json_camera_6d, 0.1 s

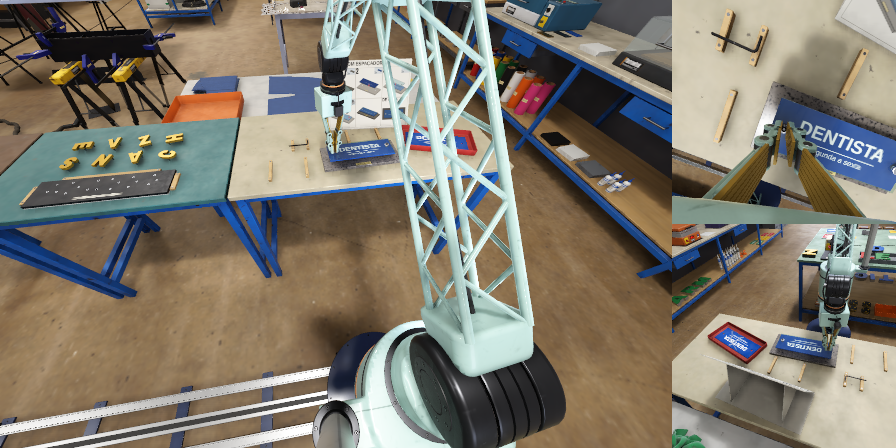R -11 -342 994, 0 58 81, 92 -32 23, 9. Base. Camera 1565, 0 -58 -82
{"arm": {"position": [-0.011, -0.342, 0.994], "rotation": [-0.398, -0.745, 0.535, 0.917, -0.325, 0.231], "gripper": 0.009}, "base": [0.000, 0.000, 0.000]}

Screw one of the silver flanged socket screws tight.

{"arm": {"position": [-0.011, -0.342, 0.994], "rotation": [-0.394, -0.749, 0.533, 0.919, -0.321, 0.229], "gripper": 0.004}, "base": [0.000, 0.000, 0.000]}
